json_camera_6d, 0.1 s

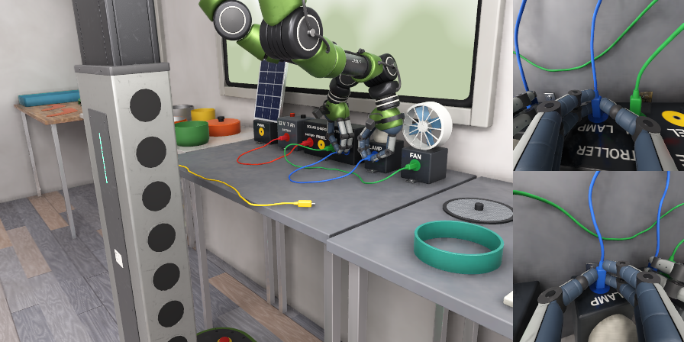R 323 -42 1217, -20 82 53, -69 -51 52, 5, tips 0 -8 144, 12 14 146, -12 14 147. L 251 -68 1311, 12 98 15, -43 -9 90, 5, tips 0 9 143, 12 -13 146, -12 -13 147. Base. Camera 371, -5 -96 -28
{"right": {"position": [0.323, -0.042, 1.217], "rotation": [-0.695, 0.265, -0.669, -0.690, -0.507, 0.516], "gripper": 0.005, "thumb": [0.000, -0.008, 0.144], "index": [0.012, 0.014, 0.146], "middle": [-0.012, 0.014, 0.147]}, "left": {"position": [0.251, -0.068, 1.311], "rotation": [-0.896, 0.171, -0.410, -0.428, -0.088, 0.899], "gripper": 0.005, "thumb": [0.000, 0.009, 0.143], "index": [0.012, -0.013, 0.146], "middle": [-0.012, -0.013, 0.147]}, "base": [0.000, 0.000, 0.000]}

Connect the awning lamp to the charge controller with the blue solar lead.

{"right": {"position": [0.323, -0.042, 1.217], "rotation": [-0.699, 0.278, -0.659, -0.690, -0.506, 0.519], "gripper": 0.000, "thumb": [0.000, -0.012, 0.143], "index": [0.012, 0.013, 0.145], "middle": [-0.012, 0.013, 0.145]}, "left": {"position": [0.251, -0.068, 1.311], "rotation": [-0.892, 0.187, -0.412, -0.433, -0.085, 0.898], "gripper": 0.000, "thumb": [0.000, 0.012, 0.144], "index": [0.012, -0.013, 0.145], "middle": [-0.012, -0.012, 0.145]}, "base": [0.001, 0.000, 0.001]}
